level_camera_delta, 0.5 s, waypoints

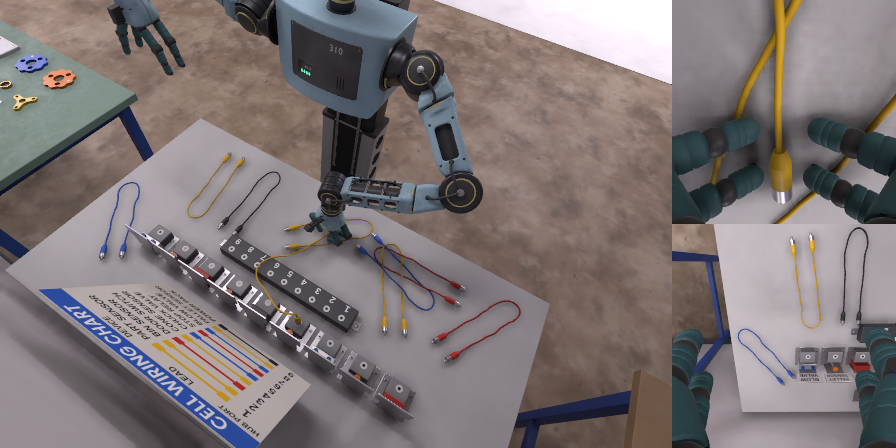R -389 509 773, 0 100 0, 85 0 -52, 112, tips 19 -66 131, 19 66 131, -19 66 131, -19 -66 131. L 40 936 568, 0 100 0, -65 0 76, 28, tips 19 22 110, 19 -22 109, -19 -21 110, -19 21 109. Base. Camera 930, 5 84 54, 100 -6 0

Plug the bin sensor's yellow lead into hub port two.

R500500500 L497504498500500500482t500490499i500509500m500510499r500491500 B500500500
